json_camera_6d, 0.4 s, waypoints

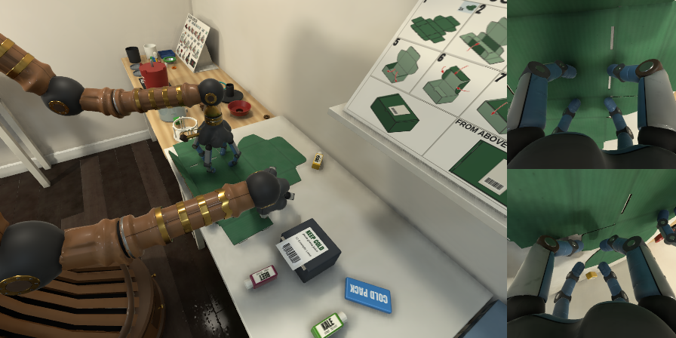R 53 78 805, 12 12 99, 19 -98 9, 49, tips 0 -34 179, 35 0 179, 0 34 179, -35 0 179. L -140 -33 934, -3 71 70, -96 -22 18, 85, tips 0 52 178, 50 -2 177, -4 -52 177, -52 1 178. Base. Camera 651, 3 -72 -70
{"right": {"position": [0.053, 0.078, 0.805], "rotation": [-0.973, -0.180, 0.141, 0.194, -0.977, 0.091], "gripper": 0.049, "thumb": [0.000, -0.034, 0.179], "index": [0.035, 0.000, 0.179], "middle": [0.000, 0.034, 0.179], "ring": [-0.035, 0.000, 0.179]}, "left": {"position": [-0.140, -0.033, 0.934], "rotation": [-0.286, 0.663, -0.692, -0.958, -0.223, 0.183], "gripper": 0.085, "thumb": [0.000, 0.052, 0.178], "index": [0.050, -0.002, 0.177], "middle": [-0.004, -0.052, 0.177], "ring": [-0.052, 0.001, 0.178]}, "base": [0.000, 0.000, 0.000]}

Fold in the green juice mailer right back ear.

{"right": {"position": [0.048, 0.061, 0.799], "rotation": [-0.973, -0.187, 0.132, 0.198, -0.977, 0.073], "gripper": 0.050, "thumb": [0.000, -0.035, 0.179], "index": [0.035, 0.000, 0.179], "middle": [0.000, 0.035, 0.179], "ring": [-0.034, 0.000, 0.179]}, "left": {"position": [-0.145, -0.020, 0.943], "rotation": [-0.293, 0.657, -0.694, -0.956, -0.226, 0.189], "gripper": 0.088, "thumb": [0.000, 0.053, 0.179], "index": [0.054, 0.000, 0.179], "middle": [0.000, -0.054, 0.179], "ring": [-0.054, 0.000, 0.179]}, "base": [0.000, 0.000, -0.001]}
